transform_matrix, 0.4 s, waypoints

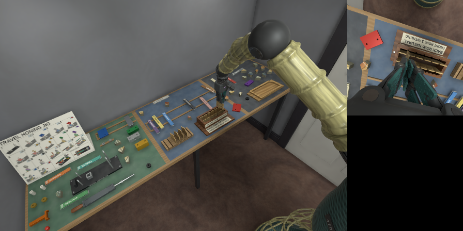R 559 -707 158, 0 0 -100, 72 70 0, 3. Base. Camera 590 233 954, 23 -67 -71, -97 -21 -11
matrix: -0.696 0.718 -0.001 0.559 0.718 0.696 0.000 -0.707 0.001 -0.001 -1.000 0.158; gripper: 0.003
base: 0.000 0.000 0.000

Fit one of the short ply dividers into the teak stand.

matrix: -0.696 0.718 -0.002 0.560 0.718 0.696 -0.003 -0.705 -0.001 -0.004 -1.000 0.153; gripper: 0.000
base: 0.000 0.000 -0.001
